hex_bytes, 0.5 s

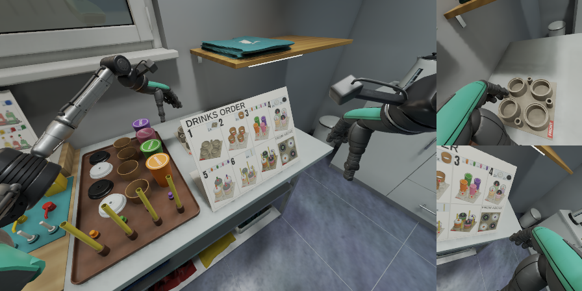R 259 249 254, 0 100 0, 27 0 96, 96, tips 15 -12 123, 21 106 124, 4 106 125, -13 107 122, -28 104 102. L -194 284 553, 24 97 -8, -33 0 -94, 96, tips 15 12 123, 21 -106 124, 4 -106 125, -12 -107 122, -28 -104 102. Base. Camera 483, -3 64 77, 100 4 0

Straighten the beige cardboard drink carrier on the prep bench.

8008008008008008000008008008008008008008008008008008008008008008008008008008008008000008008008008008008008008008008008008008008008009BD5A07D2
